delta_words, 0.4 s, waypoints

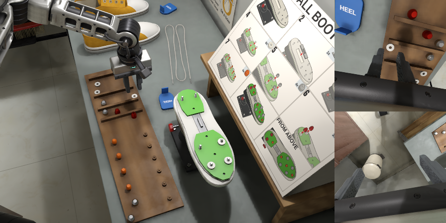R -146 517 91, 0 100 0, 9 0 100, 110. L -102 817 731, 0 100 -1, -94 0 -34, 26. Base. Camera 873, 0 79 61, 100 0 0

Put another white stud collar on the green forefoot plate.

R right 0 L down 35 near 1 B500500500
